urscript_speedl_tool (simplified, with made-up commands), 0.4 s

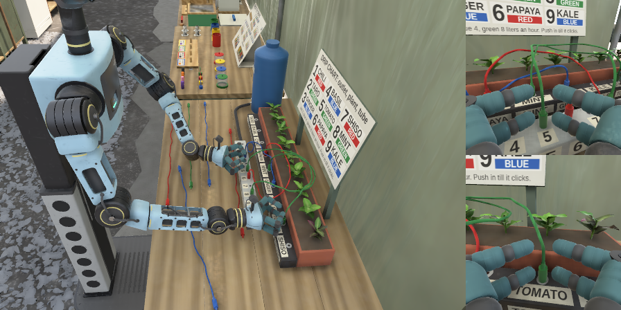R 195 837 732, 98 4 19, 19 -4 -98, 19, tips 19 -18 109, 19 18 109, -19 17 109, -19 -17 109. L 84 834 988, 98 1 -21, -21 1 -98, 19, tips 19 17 109, 19 -18 109, -19 -17 109, -19 18 109. Base. Camera 926, 2 63 77, 100 -3 0

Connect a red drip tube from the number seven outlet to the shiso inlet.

right: speedl(in_tool([0.067, -0.009, -0.060, -0.01, -0.14, -0.21]), a=5)
right: rq_move(217)
right: set_thumb([0.000, 0.001, 0.000])
right: set_index([0.000, -0.001, 0.000])
right: set_middle([0.000, -0.001, 0.000])
right: set_ring([0.000, 0.003, 0.000])
left: speedl(in_tool([0.066, 0.005, -0.053, -0.29, -0.17, 0.03]), a=5)
left: rq_move(216)
left: set_thumb([0.000, 0.000, 0.002])
left: set_index([0.000, 0.000, 0.003])
left: set_middle([0.000, 0.001, 0.002])
left: set_ring([0.000, 0.000, 0.002])
set_base([0.000, 0.000, 0.000])
